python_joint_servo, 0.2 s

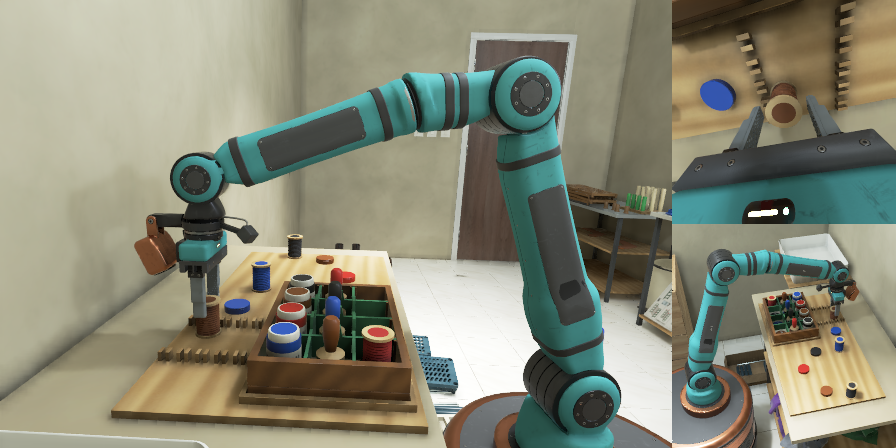R joints 0 14 96 0 70 7, 782 2 71, 0 0 -100, 12 99 0, 60. Camera 619 707 366, -9 -97 -21, -100 9 3
arm.servo_j([-0.002, 0.245, 1.679, 0.004, 1.217, 0.123])
arm.gripper.move(0.060)

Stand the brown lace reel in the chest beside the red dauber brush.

arm.servo_j([-0.003, 0.247, 1.687, 0.004, 1.207, 0.123])
